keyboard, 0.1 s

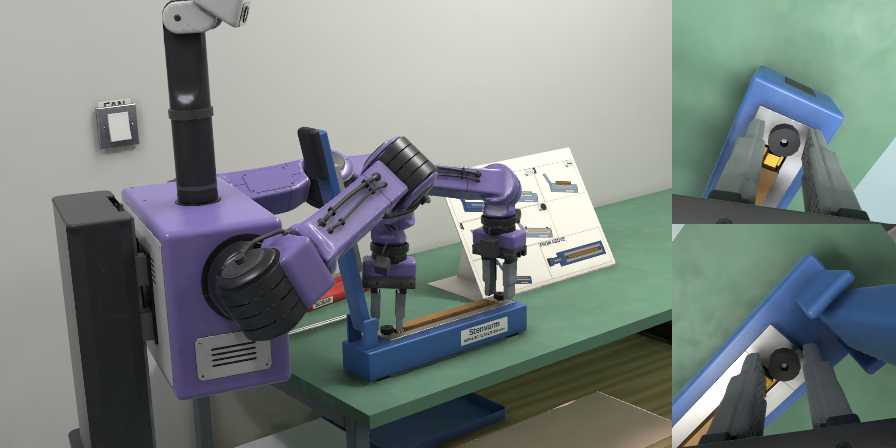R 64 650 1766, -6 100 -5, -100 -6 1, 32. L 293 649 1927, 0 100 0, 77 0 -64, 32. Base. Camera 736, -1 25 97, 100 5 0

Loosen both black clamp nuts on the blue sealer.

R> i1 q12 x19 L> q12 x19
